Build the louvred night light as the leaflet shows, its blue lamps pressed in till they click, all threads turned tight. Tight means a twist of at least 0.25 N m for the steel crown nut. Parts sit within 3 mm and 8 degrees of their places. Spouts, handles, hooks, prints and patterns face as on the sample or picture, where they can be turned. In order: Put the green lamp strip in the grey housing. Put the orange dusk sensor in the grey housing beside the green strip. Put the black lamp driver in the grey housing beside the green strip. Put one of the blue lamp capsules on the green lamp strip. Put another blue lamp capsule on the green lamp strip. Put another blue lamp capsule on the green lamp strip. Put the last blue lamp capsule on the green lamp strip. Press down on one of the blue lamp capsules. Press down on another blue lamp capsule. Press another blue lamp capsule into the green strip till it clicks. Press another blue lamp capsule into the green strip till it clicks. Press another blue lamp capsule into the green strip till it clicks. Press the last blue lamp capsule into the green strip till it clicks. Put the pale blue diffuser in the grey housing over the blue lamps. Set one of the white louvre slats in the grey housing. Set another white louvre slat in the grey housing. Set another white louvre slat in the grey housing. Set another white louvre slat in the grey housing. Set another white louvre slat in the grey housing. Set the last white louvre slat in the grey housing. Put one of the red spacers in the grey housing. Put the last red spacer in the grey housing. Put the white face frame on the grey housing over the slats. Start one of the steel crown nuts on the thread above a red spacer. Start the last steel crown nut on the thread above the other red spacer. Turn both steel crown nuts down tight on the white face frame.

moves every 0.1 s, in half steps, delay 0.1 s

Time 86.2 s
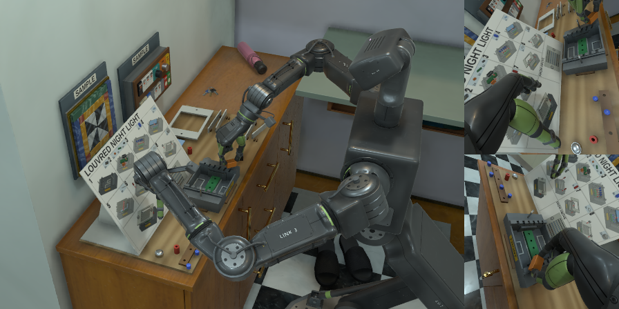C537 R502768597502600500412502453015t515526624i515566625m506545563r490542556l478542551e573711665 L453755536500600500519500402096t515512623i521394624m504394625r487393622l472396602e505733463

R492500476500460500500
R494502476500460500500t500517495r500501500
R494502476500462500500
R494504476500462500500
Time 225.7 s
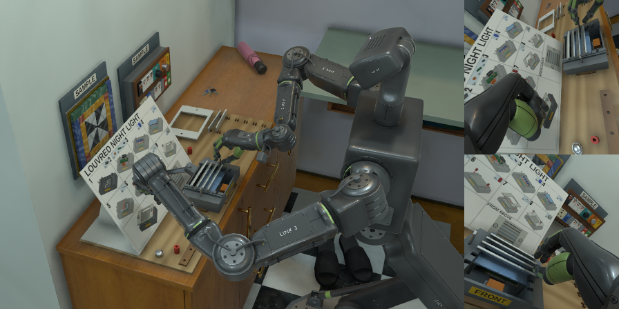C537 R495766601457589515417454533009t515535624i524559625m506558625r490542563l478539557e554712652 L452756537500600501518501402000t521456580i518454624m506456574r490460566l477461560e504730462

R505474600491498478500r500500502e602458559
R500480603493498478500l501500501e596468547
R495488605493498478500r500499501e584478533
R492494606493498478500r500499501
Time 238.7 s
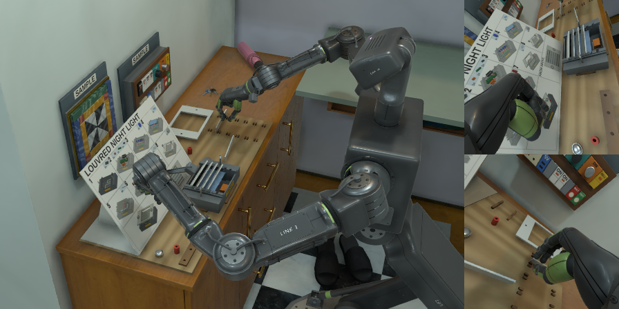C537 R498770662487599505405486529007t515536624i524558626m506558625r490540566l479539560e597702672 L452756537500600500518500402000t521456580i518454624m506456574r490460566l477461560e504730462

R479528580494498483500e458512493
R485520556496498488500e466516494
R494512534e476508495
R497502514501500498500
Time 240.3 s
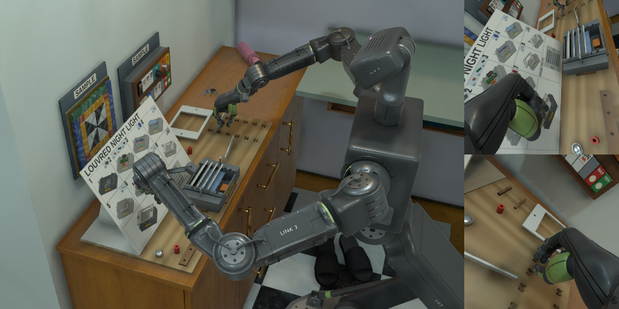C537 R497777658501600500403501524007t515536624i524558626m506558625r490540566l479539560e590703671 L452756537500600501518500402000t521456580i518454624m506456574r490460566l477461560e504730462

R516498416501496498500
R512496438
R508498460
hold
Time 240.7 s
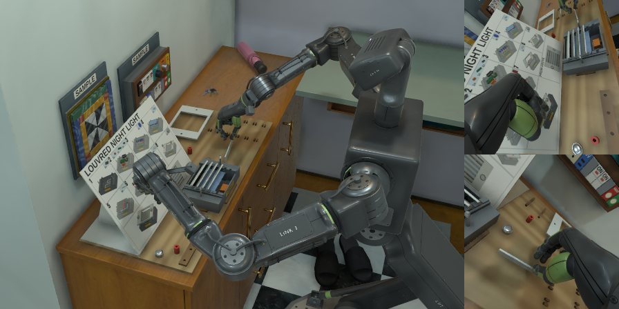C537 R501777641501600500402501521007t515536624i524558626m506558625r490540566l479539560e587702670 L452756537500600501518501402000t521456580i518454624m506456574r490460566l477461560e504730462

R502498494
hold
hold
R503514499
R503528499
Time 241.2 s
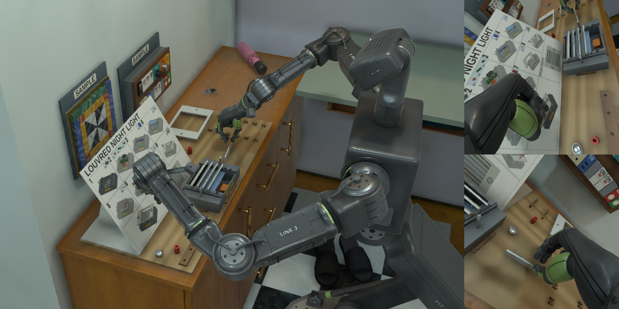C537 R501777638501600500402501521007t515536624i524558626m506558625r490540566l479539560e587703670 L452756537500600501518501402000t521456580i518454624m506456574r490460566l477461560e504730462

R503534499
R501526498499498502500
R501514498
R503504499
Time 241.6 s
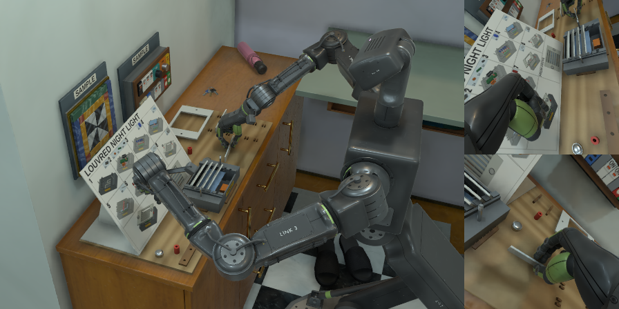C537 R501783638501600500402501521007t515536624i524558626m506558625r490540566l479539560e585705669 L452756537500600501518501402000t521456580i518454624m506456574r490460566l477461560e504730462

hold
Rt500505500i500494500m500495500
hold
Rt500505500i500493500m500494500
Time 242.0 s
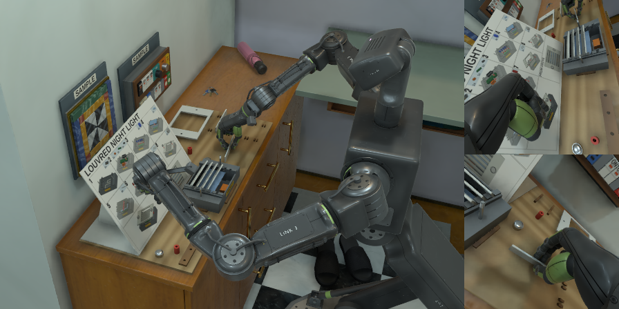C537 R501784638501600500402501521006t515536624i524557626m506557626r490540566l479539560e586706670 L452756537500600501518501402000t521456580i518454624m506456574r490460566l477461560e504730462

Rt501503499i499497499m500498499
Rt502512496i498494497m499495497r500500498l500500498
Rt502520492i497491495m499492495r500500497l501500497
R502494501t503523490m499490494
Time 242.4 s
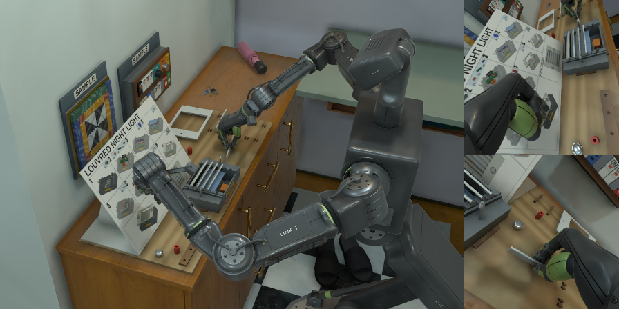C537 R501784638501600500402501521000t514538625i523551626m507554626r490540566l479539559e586706670 L452756537500600501518501402000t521456580i518454624m506456574r490460566l477461560e504730462

R500478500t504524490i498490495m499489494r500500497l501501497
R501462498t503522491r500500497
R501458498i498487495m499488494l500500498e503478499
R503464499r500500497l500500498
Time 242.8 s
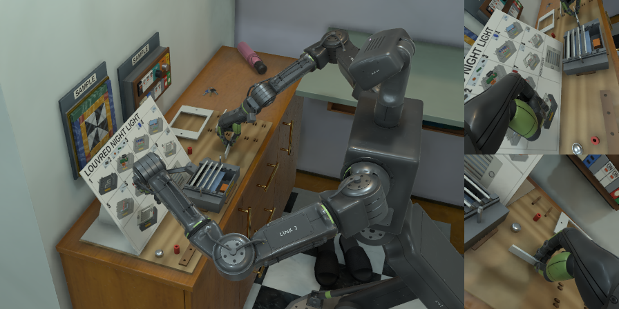C537 R501779638500600500402501521000t515540624i524553626m506554625r490540562l479540555e587703670 L452756537500600501518501402000t521456580i518454624m506456574r490460566l477461560e504730462

R503478499
Ri496489495r500501497l500501498
hold
hold
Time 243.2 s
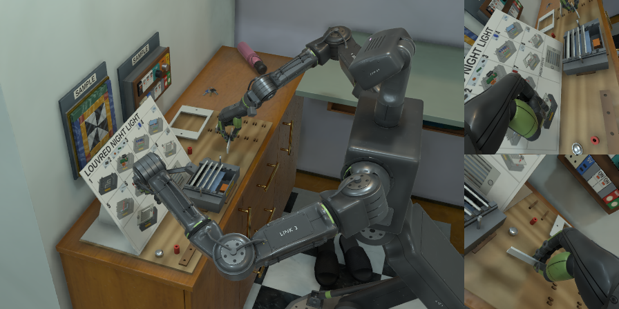C537 R501776638501600500402501521000t515540624i525552626m507554625r490540559l479540553e588702670 L452756537500600501518501402000t521456580i518454624m506456574r490460566l477461560e504730462

R508488479502504505500r500501498l500501498
R514478456504506512500
R520466429507508522500
R525462411509510527500r500502499
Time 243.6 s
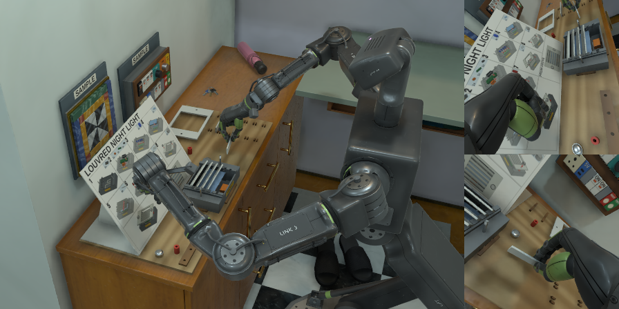C537 R502774634496600501403496523000t515540624i523553626m507554625r490541557l478541551e588702670 L452756537500600501518500402000t521456580i518454624m506456574r490460566l477461560e504730462

R521468399510510529500
R511478395510510531500e411512469
R504488393510510531500e382520445
R496496392510510529500e367536427
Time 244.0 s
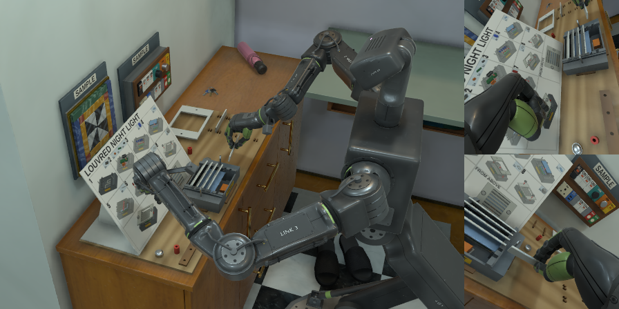C537 R505767612473596511409471529000t515540624i523553626m507554625r490543556l478542551e570705663 L452756537500600501518501402000t521456580i518454624m506456574r490460566l477461560e504729462

R486506394510512529500e367550403 Le499502502
R477512402512512530500e379554391
R474514416512510526500e407552395
R476514433508506520500e438538415
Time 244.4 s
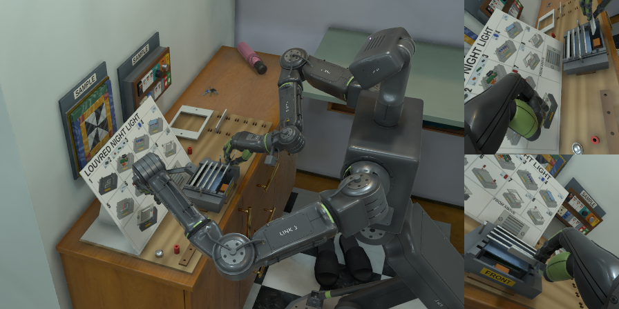C537 R501768593456588520418452532000t515540624i523553626m507554625r490543556l478542551e549714647 L452756537500600501518500402000t521456580i518454624m506456574r490460566l477461560e504730462

R485514465505504510500e469524452
R495512492
R499508502
R501502503
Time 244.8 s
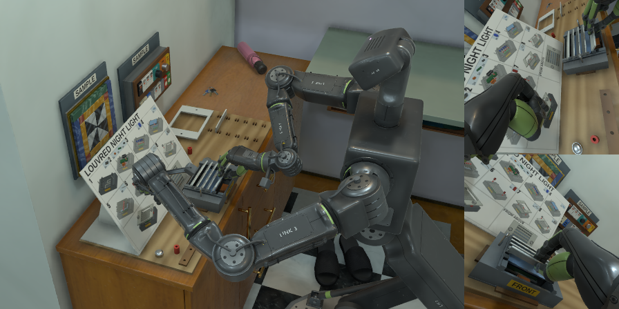C537 R497771584450582525424444533000t515540624i523553626m507554625r490543556l478542551e541720635 L452756536500600501518501402000t521456580i518454624m506456574r490460566l477461560e504730462

hold
hold
hold
Ri498489496m498488494r499500500
R503498503
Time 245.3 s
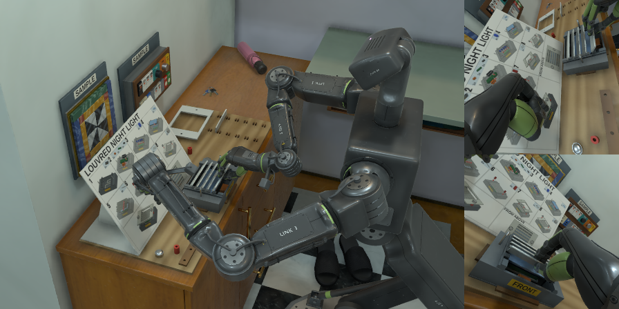C537 R497771584450583525424444532000t515540624i523553626m507554625r490543556l478542551e541720635 L452756536500600501518501402000t521456580i518454624m506456574r490460566l477461560e504730462

hold
R501498503
hold
hold
R502500501504498501500
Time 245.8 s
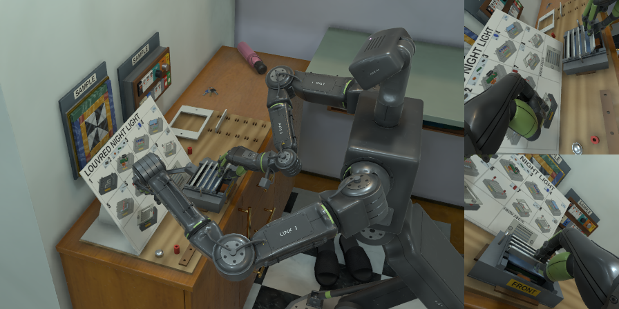C537 R496771585450583525424444532000t515540624i524553626m507553626r490543556l478542551e541720635 L452756536500600501518501402000t521456580i518454624m506456574r490460566l477461560e504730462

R500502500506498502500
R497506501
R495512502
R495510502
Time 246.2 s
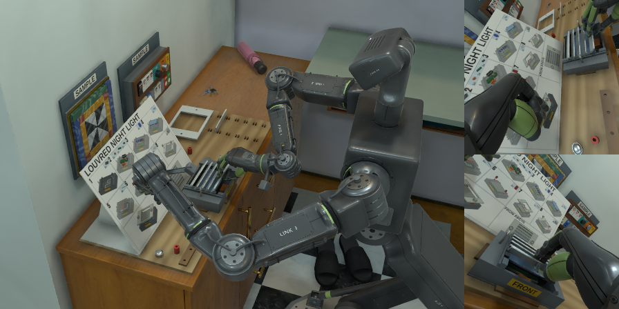C537 R496773585449581527424442530000t515540624i524553626m507553626r490543556l478542551e541720635 L452756536500600501518501402000t521456580i518454624m506456574r490460566l477461560e504730462

R498504499
R500500500497498501500
R501500503496496500500
R501502503495496502500
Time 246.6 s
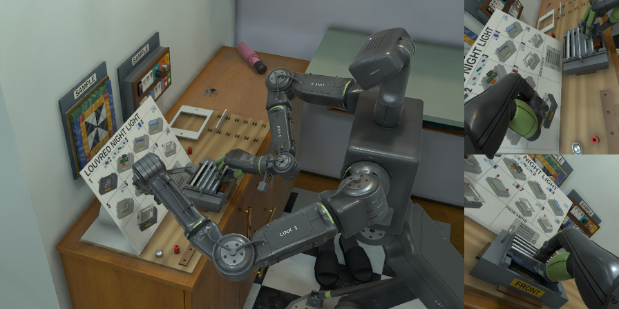C537 R495774585448582526424442530000t515540624i524553626m507554626r490543556l478542551e541721635 L452756537500600501518501402000t521456580i518454624m506456574r490460566l477461560e504730462

R501502503495496502500
hold
hold
R502498501t502517494i498492497m499491496
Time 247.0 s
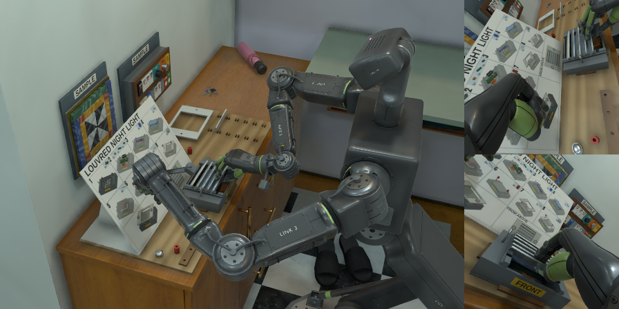C537 R495775585447582522424443530000t515540624i524553626m507553626r490543556l478542551e542721637 L452756537500600501518501402000t521456580i518454624m506456574r490460566l477461560e504730462

Rt501506498i499497499m500497498
Rt500499500i500501500m500501500
Rt500497500i500503500m500503500
Rt500495500i500506500m500505500
Rt500495500i500508500m500505500r500498504l500499504
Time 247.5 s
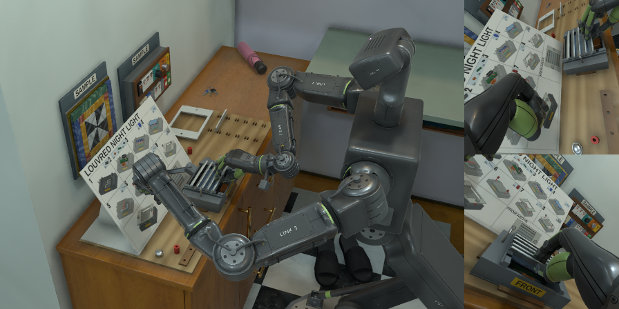C537 R495775585447582522424443530002t514537624i524554626m507555626r490543556l478542551e542721637 L452756537500600501518501402000t521456580i518454624m506456574r490460566l477461560e504730462

Rt500497500i500505500r500499504l500499503
Rt501500500i500502500m500501500r500498507l501498506
R504496501i500501500l500500503
R509486499r500500504l500500503
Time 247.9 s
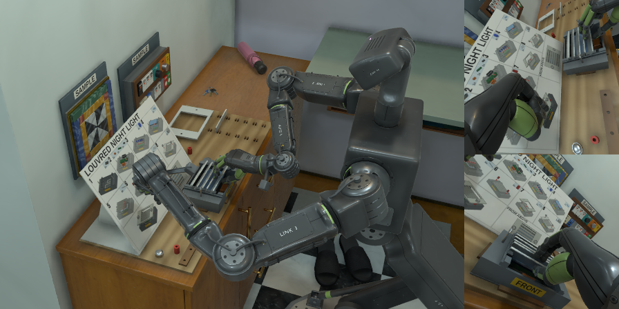C537 R495775585447582522424443530011t515534624i524559626m507560626r490541560l478540555e542721637 L452756536500600501518501402000t521456580i518454624m506456574r490460566l477461560e504730462

R518476504498500499500t500501500i500499500m499498500r500500503l501499503e502484505
R528476534496500494500t500506499i499496499m499496499l501499502e524472539
R535482566496498488500t500501500i500499500m500499500l501499502e552462573
R537486589495496485500i500499500r500500501e579460591
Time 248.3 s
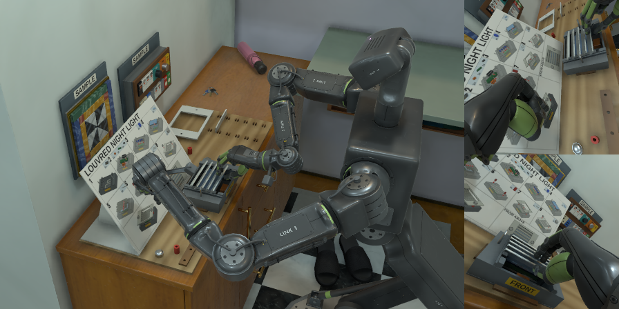C537 R498771587449583521423444531008t515536624i524559626m506558626r490540565l479539559e544718640 L452756536500600501518501402000t521456580i518454624m506456574r490460566l477461560e504730462

R536486599493496485500m500501500e600452597
R530488603494498483500e615456592
R521488604494498483500e627460577
R512494605494496483500e629468561
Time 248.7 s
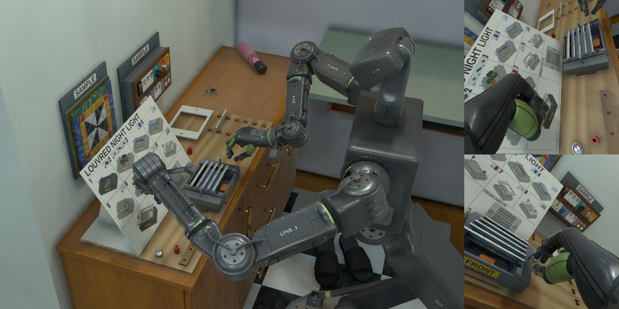C537 R505769607458590516416455532007t515536624i524558626m506558625r490540566l479539560e564709660 L452756537500600501518501402000t521456580i518454624m506456574r490460566l477461560e504729462

R503496606494496483500e622472546
R497494606494496483500e610490531
R495498605494498483500e595506521
R490500605494498483500
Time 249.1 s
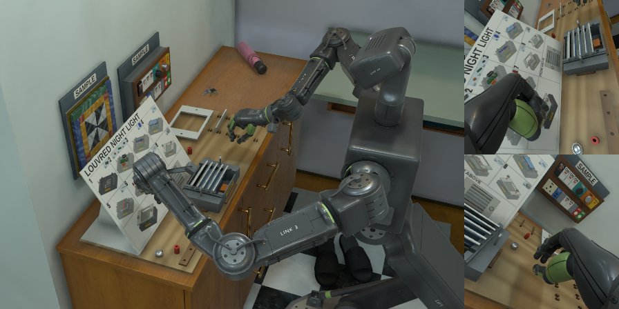C537 R507769629470595510410469531007t515536624i524558625m506558625r490540566l479539560e591704671 L452756537500600501518501402000t521456580i518454624m506456574r490460566l477461560e504730462

R484502605496496483500
R477508602496496483500
R470514598496496482500
R465518594496496482500
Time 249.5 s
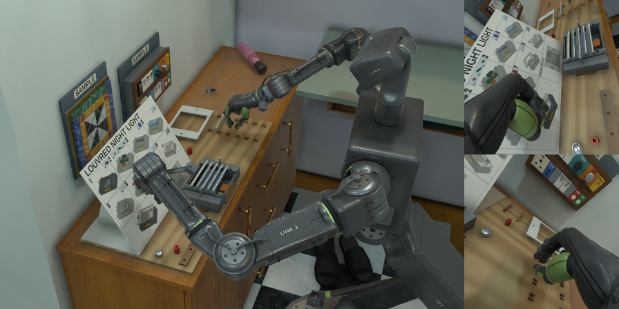C537 R504770652482598505407482531007t515536624i524558625m506558625r490540566l479539560e602704672 L452756537500600501518501402000t521456580i518454624m506456574r490460566l477461560e504730462

R463520593496496483500
R465518587495498485500e453502493
R471516577497498486500e453516493
R479512556497498490500
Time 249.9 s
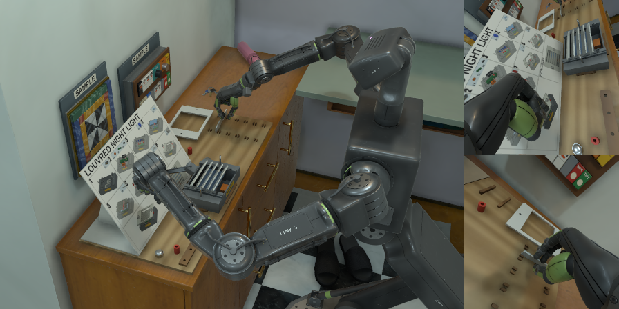C537 R497775672495600501404495529007t515536624i524558625m506558625r490540566l479539560e594702671 L452756537500600501518500402000t521456580i518454624m506456574r490460566l477461560e504730462

R487506536498498493500
R494500517
hold
hold
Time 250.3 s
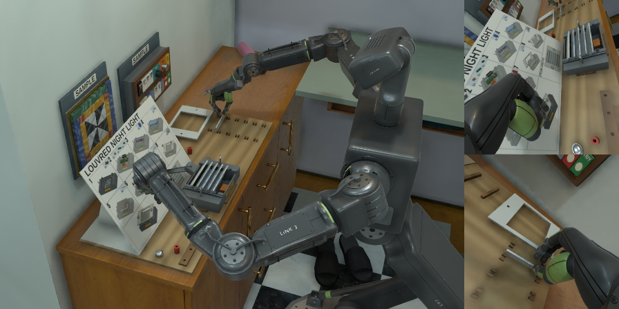C537 R493777681501600499404501527007t515536624i524558625m506558625r490540566l479539560e588704670 L452756537500600500518500402000t521456580i518454624m506456574r490460566l477461560e504730462

hold
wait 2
R501498496
hold
hold
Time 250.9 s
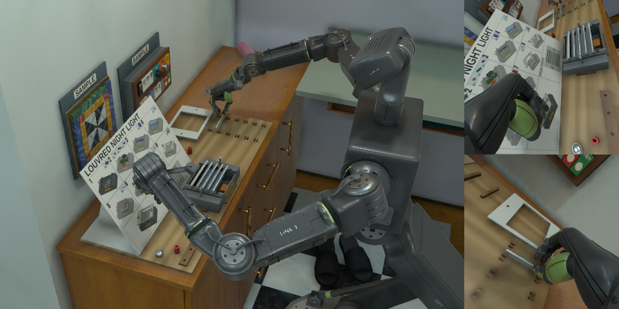C537 R493777681501600500404501527007t515536624i524558625m506558625r490540566l479539560e588704670 L452756537500600501518500402000t521456580i518454624m506456574r490460566l477461560e504730462

hold
R501512496
R501528496
R501532498
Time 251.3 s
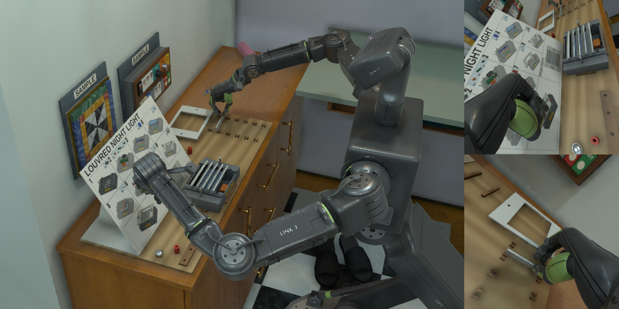C537 R493779681501600500404501527007t515536624i524558625m506558625r490540566l479539560e588705670 L452756537500600501518501402000t521456580i518454624m506456574r490460566l477461560e504730462

R501526498
R503514497
hold
R501496498
